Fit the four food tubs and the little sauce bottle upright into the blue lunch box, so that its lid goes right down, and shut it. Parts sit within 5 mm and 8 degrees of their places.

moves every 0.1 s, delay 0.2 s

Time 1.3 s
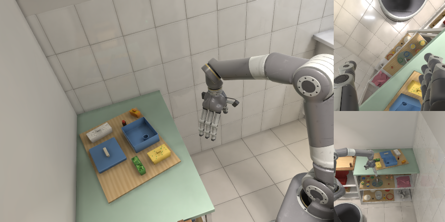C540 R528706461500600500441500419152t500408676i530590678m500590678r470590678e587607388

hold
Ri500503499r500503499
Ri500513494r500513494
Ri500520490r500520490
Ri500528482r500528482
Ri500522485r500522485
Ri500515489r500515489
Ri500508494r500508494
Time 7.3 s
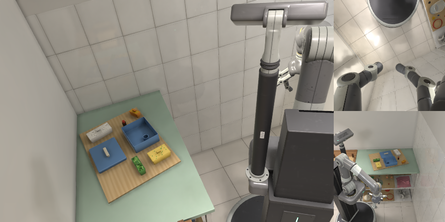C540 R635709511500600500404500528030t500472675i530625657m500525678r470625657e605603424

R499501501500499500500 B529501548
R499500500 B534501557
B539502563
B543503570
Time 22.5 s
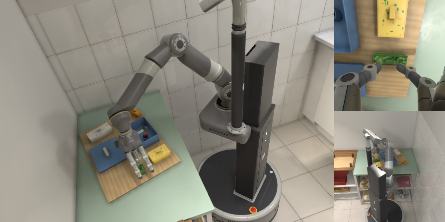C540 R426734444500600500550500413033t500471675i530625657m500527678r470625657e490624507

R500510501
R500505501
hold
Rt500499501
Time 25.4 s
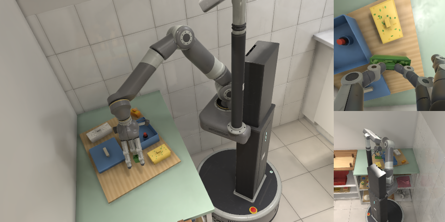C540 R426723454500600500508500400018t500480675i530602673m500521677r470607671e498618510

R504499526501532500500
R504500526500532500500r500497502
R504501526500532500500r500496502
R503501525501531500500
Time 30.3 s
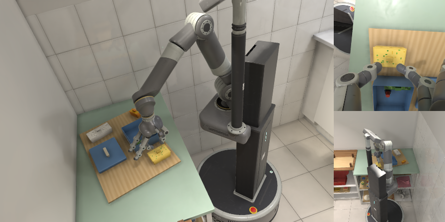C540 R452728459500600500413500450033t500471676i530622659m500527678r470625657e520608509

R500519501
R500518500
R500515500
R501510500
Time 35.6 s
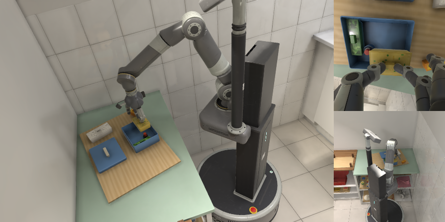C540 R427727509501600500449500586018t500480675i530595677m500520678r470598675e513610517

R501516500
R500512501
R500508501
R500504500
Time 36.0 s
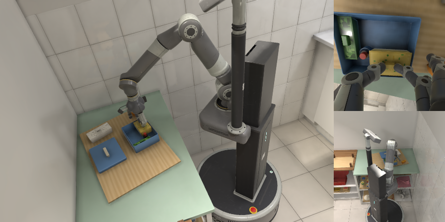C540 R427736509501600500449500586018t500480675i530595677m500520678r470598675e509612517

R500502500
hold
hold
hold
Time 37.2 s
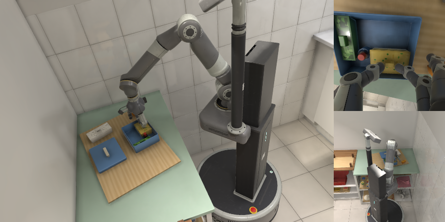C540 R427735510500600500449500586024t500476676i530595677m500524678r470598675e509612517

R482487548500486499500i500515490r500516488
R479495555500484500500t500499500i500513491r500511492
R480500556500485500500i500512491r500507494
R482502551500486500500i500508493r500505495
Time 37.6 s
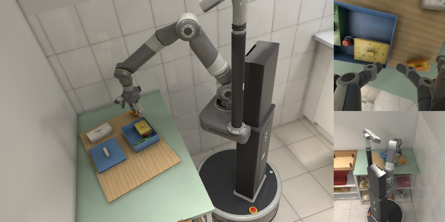C540 R419727527501600500435500576033t500471676i530614666m500527678r470618663e508613522

R486501538500489501500i500505496
R491501525500493501500r500502498
R496500512
hold
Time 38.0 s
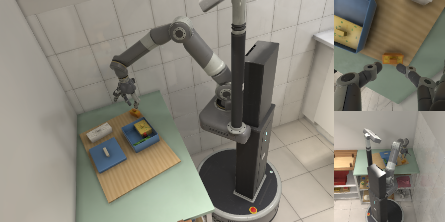C540 R411728546501600499422501562033t500471676i530624658m500527678r470623658e500618531

R500500500501500500500
hold
R500501500
R501506499
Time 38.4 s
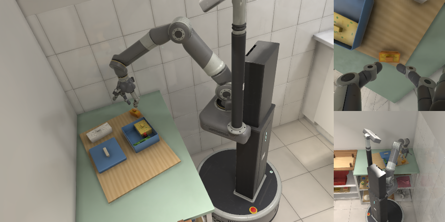C540 R410728548500600500421500561033t500471676i530625657m500527678r470625657e499619532

R501512499
R500517500
R500519500
R500517500
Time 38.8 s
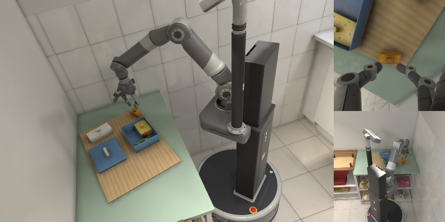C540 R411732548501600500421500561033t500471676i530625657m500527678r470625657e498619532

R500514500
R500510500
R500506500
hold
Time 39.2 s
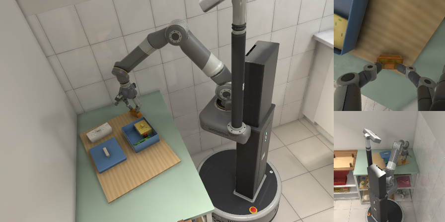C540 R411739548501600500421500561033t500471676i530624657m500527678r470625657e495621533

Rm500501500
hold
Rt500499500
Rt500503500m500497500
Rt500504500m500496500
hold
Rt500504500m500496500
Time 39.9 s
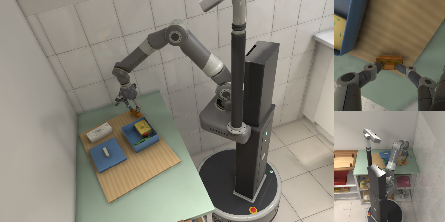C540 R411739548500600500421500561032t500471675i530624657m500527678r470625657e495622533

Rt500504500m500496500
Rt500504500m500496500
Rt500504500m500501500
Rt500504500
Rt500504500
Rt500501500
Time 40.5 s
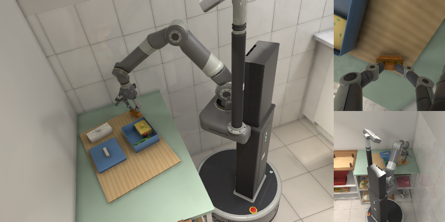C540 R411739548500600500421500561023t500477675i530624657m500523678r470625657e495622533

Rt500503499i500499501m500493498r500498502
Rt500507497i500495504m500485495r500494505
R500501501t500512496i500492507m500479493r500493506
R500494501i500492506m500481493r500492506
R501485499t500512496i500492506r500492506
R503475493500501500500i500492506r500492506
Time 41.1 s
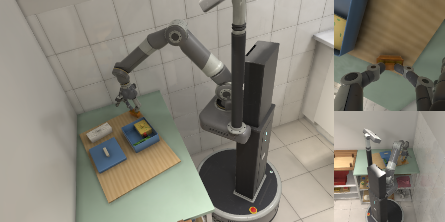C540 R411739548501600500421501561019t500479675i530619662m500521677r470619662e495622533

R507469485500503500500i500492505r500492505
R513471473501505500500i500492505r500492505
R520478462500507500500i500492505r500492505
R523486455500509500500i500492505r500492505
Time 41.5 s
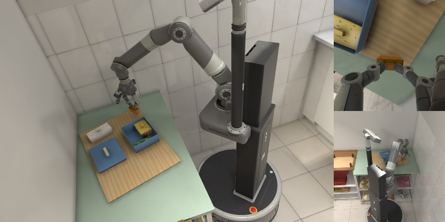C540 R413728543500600500423500564018t500479675i530609669m500520677r470609668e500618530

R524492453500510499500i500492504r500492505
R524497451500509499500i500495502r500492504
R524500451500509499500
R525501451499509499500i500496501
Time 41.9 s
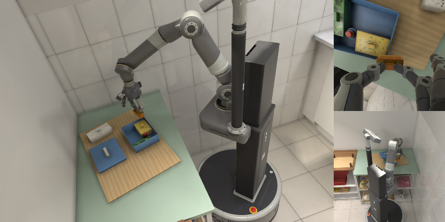C540 R424723524500600501433499574018t500479675i530600674m500520677r470600674e512611522

R524501453499509500500i500496502r500497501
R521500458500508500500
R518500464500507500500
R513501473499505500500
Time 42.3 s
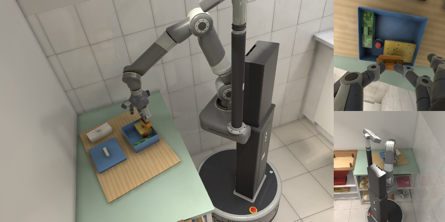C540 R436723503500600501444499583018t500479675i530596676m500520677r470595676e521607517

R509500482499503499500
R505500491
hold
hold
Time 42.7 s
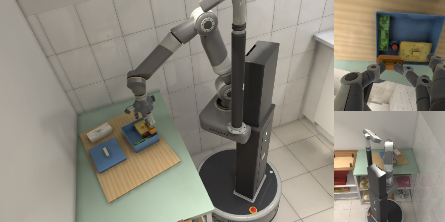C540 R442723492500600501450500586018t500479675i530595676m500520677r470594676e525606514

hold
Ri500509496r500509496
hold
Ri500509495r500509496
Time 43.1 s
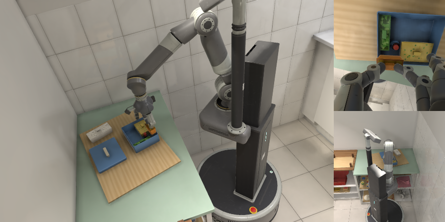C540 R442723492501600500450500586018t500479675i530595676m500520677r470594676e525606514

Ri500508495r500508495
Ri500508495r500508495
Ri500508495r500508495
Ri500508495r500508495
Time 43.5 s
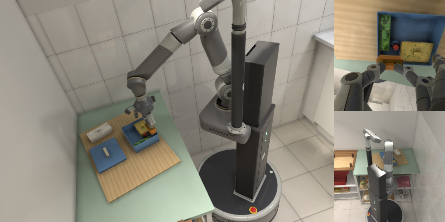C540 R442723492501600500450500586018t500479675i530606671m500520677r470605671e525606514

Ri500508494r500508494
hold
hold
R500501500
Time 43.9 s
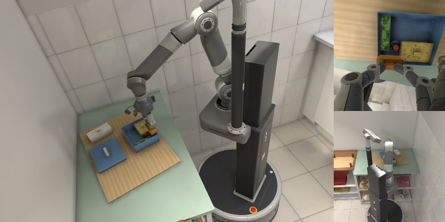C540 R442723492501600500450500586018t500479675i530616664m500520677r470615665e525606514

R499504499500500499500
R499510499
R499514500
R500517500
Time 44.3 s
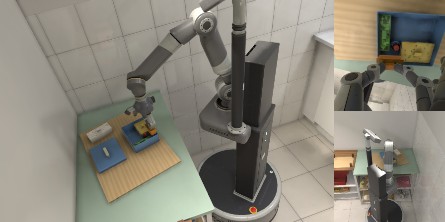C540 R442725492502600500450501586018t500479675i530618662m500520677r470617663e524606514

R501519500
R501519500
R500516500
R500512501
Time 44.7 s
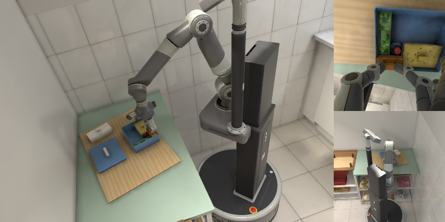C540 R442733492502600500450501586018t500479675i530618662m500520677r470617663e520608514

R500509501
R501505500
R500502500
hold
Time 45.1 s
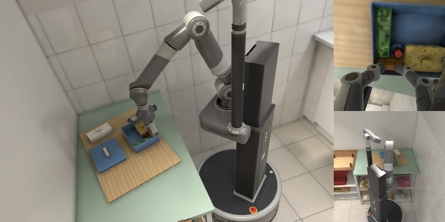C540 R442738492502600500450501586018t500479675i530618662m500520677r470617663e516609513

hold
R500501500t500506498i500504497m500491497r500503498
Rt500501500i500499500m500499500r500499500
Rt500498500i500499500m500501500r500499500
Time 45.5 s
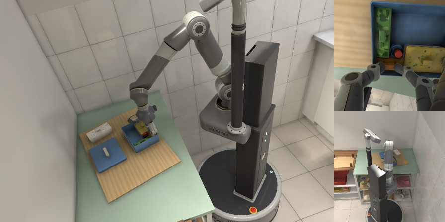C540 R442738492502600500450501586018t500479675i530618662m500521677r470617663e516609513

R500498500t500497500m500502500
R499490500500501500500t500495500m500503500
R495481501500503500500t500495500m500503499r500501500
R481477506500510501500t500495500i500502499m500502500r500502499
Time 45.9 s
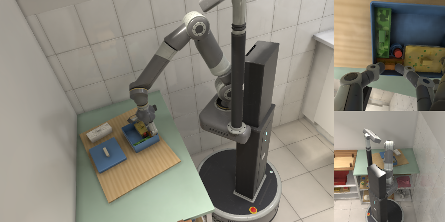C540 R442738492502600500450501586023t500477675i530617662m500523678r470617662e516609513

R466479511500517501500i500503498m500502500r500504498
R456486514500522500500t500497501i500504497m500502501r500505496
R451493515500526501500i500505496r500505496
R449498515500527502500
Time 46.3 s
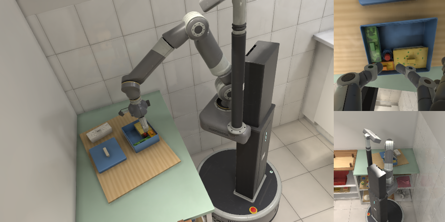C540 R431728495501600500467500595030t500472675i530619661m500526677r470620661e516609514

R449500515500526502500t500499500
R449501516500526502500r500501499
R449501516500527502500
R449501516501527502500
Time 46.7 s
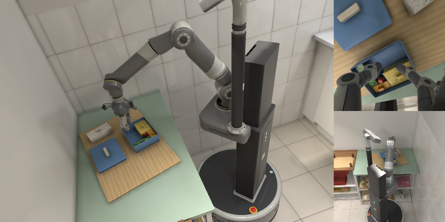C540 R407727501499600500509500600033t500471676i530624657m500527678r470624658e500617513

R449502515501526502500
R451502514501524502500
R454501514501523502500
R460500513501520502500
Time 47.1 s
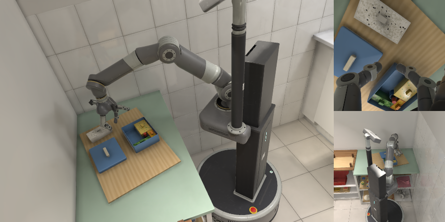C540 R384728506498600502548499588033t500470676i530624657m500527678r470624657e483631510

R466501511501517502500
R470501509501515502500
R474500508500513501500
R479500507500511501500
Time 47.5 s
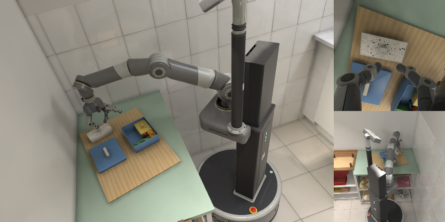C540 R367728511498600504572499569033t500470676i530624657m500527678r470624657e469649509

R486501505500506501500
R494500502500502501500
hold
hold
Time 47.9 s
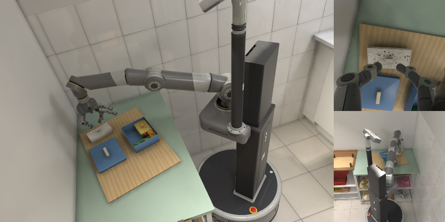C540 R359729513498600504581499558033t500470676i530624657m500527678r470624657e460667511

R500501500
R500506499
R501511499
R501516499
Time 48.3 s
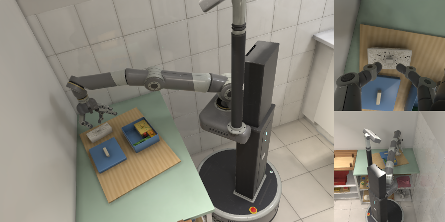C540 R359729513497600504581500558033t500470676i530624657m500527678r470624657e459667512

R501518499500499500500
R501518499
R500515500
R500509500
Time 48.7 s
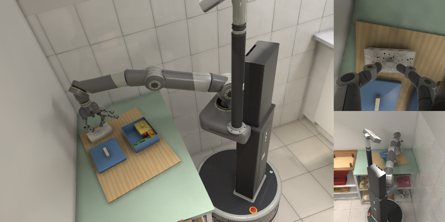C540 R359736512497600504581500559033t500470676i530624657m500527678r470624657e460666511

R500505500
hold
hold
Rt500504500m500495500
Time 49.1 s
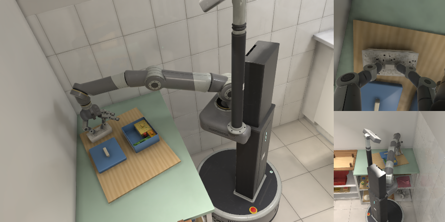C540 R359739512497600504581500559033t500471676i530624657m500527678r470624657e460666510

hold
hold
R501503501t500505500m500495500
Rm500499500
Rt500504500m500501500
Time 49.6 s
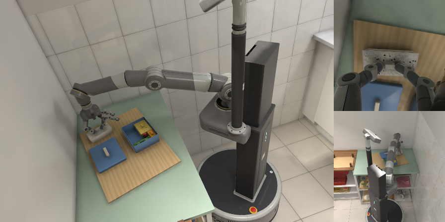C540 R359739512497600504581500559027t500473676i530624657m500523678r470624657e460666510

R500503500t500504500m500501500
Rt500504500
Rt500504500
Rt500505500
Rt500502499m500495499
Rt500509497i500496504m500484495r500495504
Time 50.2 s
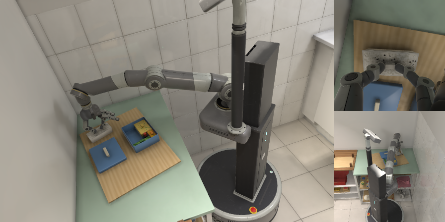C540 R359739512497600504581500559022t500478676i530624657m500523678r470624657e460665511

Rt500515493i500493506m500474489r500493506
Rt500518492m500472487r500492506
R501498500t500519493i500492506m500472488r500492506
R501490500t500518493i500492506r500492506
R504479499500497500500i500492506r500492505
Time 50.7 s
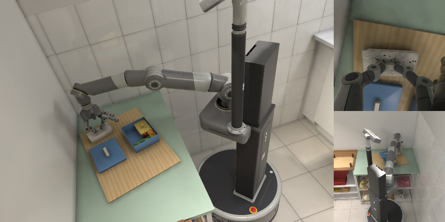C540 R359739512497600504581500559018t500480675i530618663m500521677r470617663e460665511

R510469497500492500500i500492505r500492505
R518467494500486500500i500492505r500492505
R526474491500480500500i500492505r500492505
R532481490500476500500i500492505r500492504
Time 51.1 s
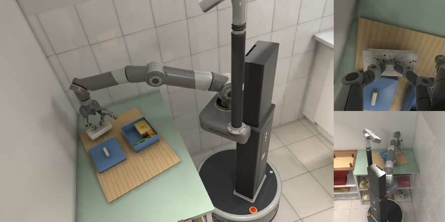C540 R362730512497600504575500566018t500480675i530608670m500520677r470608669e463660510

R536487489500473499500r500491504
R538492488500471499500r500493504
R538496487500471500500
R538497488500471500500
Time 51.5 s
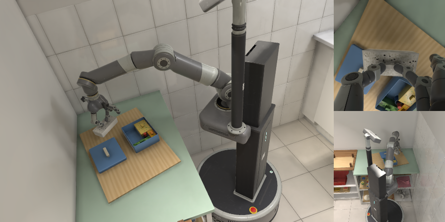C540 R377723507495600502544500590018t500480675i530600675m500520677r470598674e476639510

R538498488500471499500
R537499488500471499500
R537500487500471499500
R536500488500472499500
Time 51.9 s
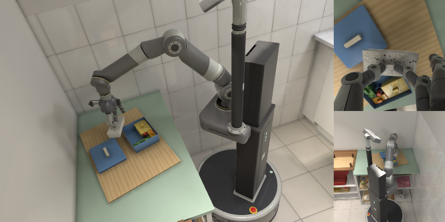C540 R394723502494600500500500600018t500480675i530599675m500520677r470595676e490624512

R532499490500475499500
R527499491500480499500
R519499494500486499500
R512499496500491499500
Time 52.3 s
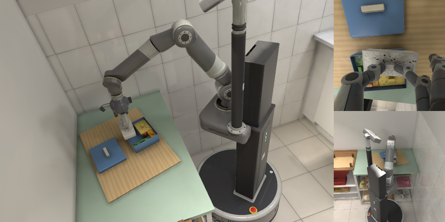C540 R409723498495600498459500591018t500480675i530599675m500520677r470595677e502616514

hold
hold
R500499500
hold
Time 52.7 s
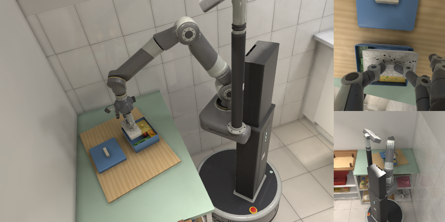C540 R414723497496600497449500586018t500480675i530599675m500520677r470595677e506614515

R501500500
R500502499500500499500
R500505499
R500510499500500499500
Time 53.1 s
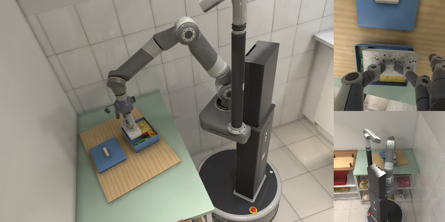C540 R414723497496600497449500586018t500480675i530599675m500520677r470595677e506614515

R501515500
R500518500
R500518500
R501517500
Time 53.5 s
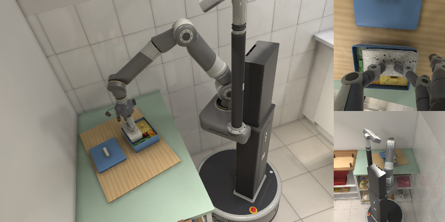C540 R414729496498600498449501586018t500480675i530599675m500520677r470595677e503615515

R501514500
R500511500
R500507500
R500503500
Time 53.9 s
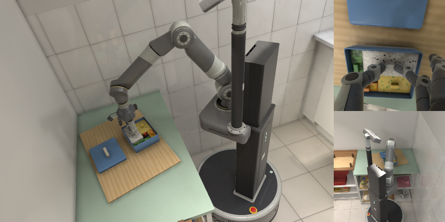C540 R414736496498600497449501586018t500480675i530599675m500520677r470595677e500617514

R500501501
hold
hold
Rt500515494m500476490
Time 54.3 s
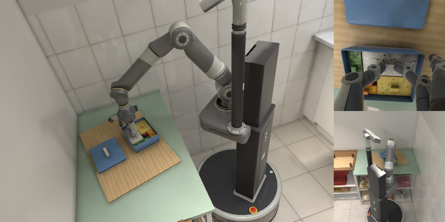C540 R414738496497600497449501586018t500480675i530599675m500520677r470595677e499618514

R501501500t500506498m500490497
R501500500t500499500m500501500
R500498500t500498500m500502500
R500496500t500497500m500503500
R500493500t500496500m500503500
R498489499t500489500i500510494m500510500r500512493
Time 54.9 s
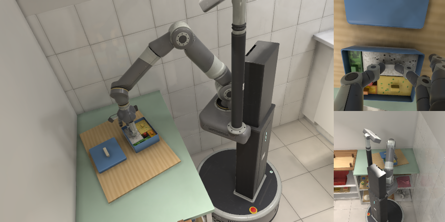C540 R414738496497600497449501586022t500478675i530599675m500523678r470595677e499618514

R495487497t500481500i500518488m500517500r500517491
R490488493t500474500i500519487m500524500r500517490
R486490490500500499500t500477500i500514490m500520500r500516489
R481493488i500510492r500511491
